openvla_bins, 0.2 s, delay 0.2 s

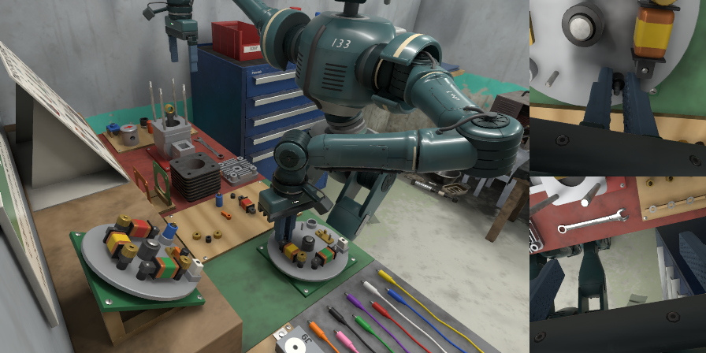R -241 -338 988, -6 84 54, -62 -46 64, 110. L 41 126 716, -6 83 55, -86 24 -45, 12. Base. Camera 525, 5 -84 -54

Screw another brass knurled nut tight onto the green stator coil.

128 128 128 128 128 128 255 128 128 129 128 128 128 62 128 128 128
